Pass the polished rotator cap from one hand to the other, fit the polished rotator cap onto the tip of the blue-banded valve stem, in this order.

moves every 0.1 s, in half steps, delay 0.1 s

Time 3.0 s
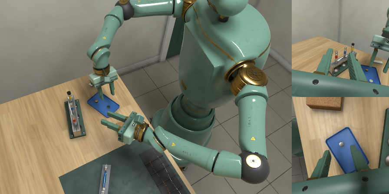C554 R478718406516595473416499446044e490659491 L480685361408508538539512591034e591654310

R501536496497516497500 L491512502523488507500
R500526500499512498500 L493508502517492505500
R500514500 L496506501512496503500
R500504500498502499500
R502500501
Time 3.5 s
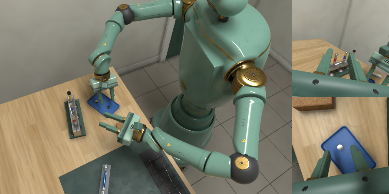C554 R478725406516594470411500454044e490664491 L478687361405500532532500595034e588659312

hold
hold
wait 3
L501498502
hold
L502498501
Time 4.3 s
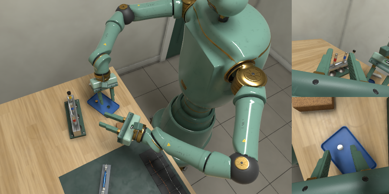C554 R478725406516594469411500454044e490664491 L478687361405500532532500595034e588659312

L502498501
R502498501
R502498501500500500494
R502504499
R506512495500500500494
R509522492
R507528491
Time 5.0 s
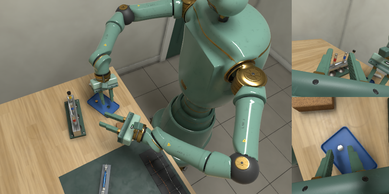C554 R479726405516594469411500454032e491665490 L478687361405500532532500595034e588659312

R506528495
R502522499
R502518501
R500512500
R500506500
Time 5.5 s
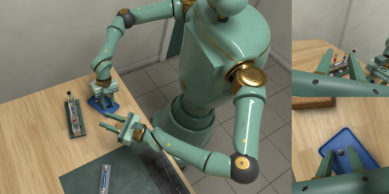C554 R480733404516594469411500454032e492668489 L478687361405500532532500595034e588659312

R500502500
R502502501500500500494
R502500501
R502498501500500500494
hold
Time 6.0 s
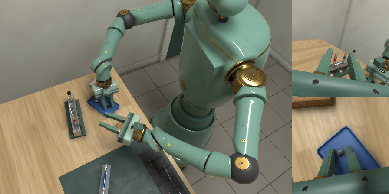C554 R480734404516594469411500454021e492669489 L478687361405500532532500595034e588659312

R499498502500502500494
hold
R500500500499500502495
hold
R502500501500500500495
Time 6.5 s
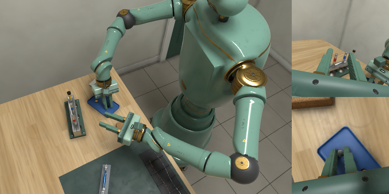C554 R479734404515594469411499455015e492669489 L478687361405500532532500595034e588659312

R502500501501500498504
hold
hold
R500486500499504502500 L500500506
R500470500500512500500 L498500514500498500500
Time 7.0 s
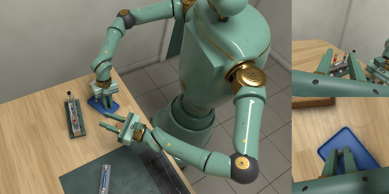C554 R480733404516594469411500455015e492668489 L478687361405500532532500595034e588659312

R498450499500518500500 L498502522
R496438499500524500500 L498504529500498500500
R491422495500530500500e493468510 L496506536500498500500
R487408494500536500500e493462504 L494506542500496500500
R481406493500538500500 L492508550
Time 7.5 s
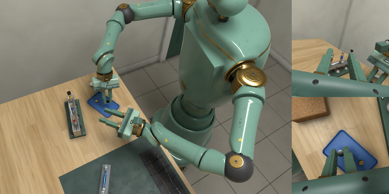C554 R478717403508594467403500476015e490660492 L477688368405500531531500595034e582660314

R474406488501538498500 L492508558500496500500e451502519
R464410481501538498500 L489510566500496500500
R456420479500536500500 L486510569500494500500
R453438476499532502500 L483508566500494500500
R453456476499528502500 L483508560
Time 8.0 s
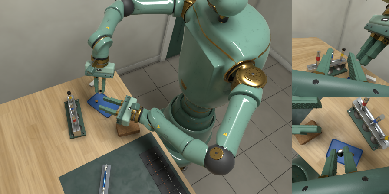C554 R468694399497594466401500510015e490648486 L473691385404500527527500596034e568663321

R460474480500520500500 L483506543500498500500
R471486485500514500500 L486504527500498500500e471500521
R484492491 L492500514
L498498506
hold
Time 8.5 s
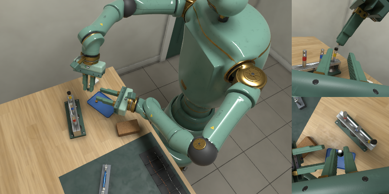C554 R460689395492594467403500524015e491645480 L470692393403500525525500597034e561664326

hold
hold
L494496500500498500494
L487496501
L479496502500500500500
L474496505
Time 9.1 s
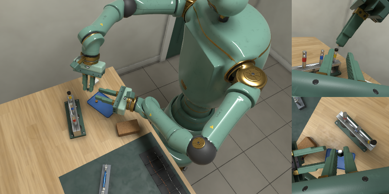C554 R460689395492594467403500524015e491645480 L468692393403500524524500597028e560664327

L471498506
L473498507
L477498508
L482498505
L486500504
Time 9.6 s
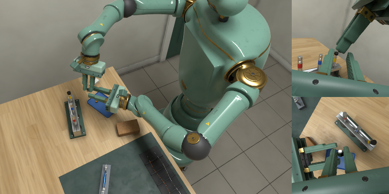C554 R460689395492594467403500524015e491645480 L460692395403500524524500597028e556664330

L489500503
hold
hold
L502498501500500500494
hold
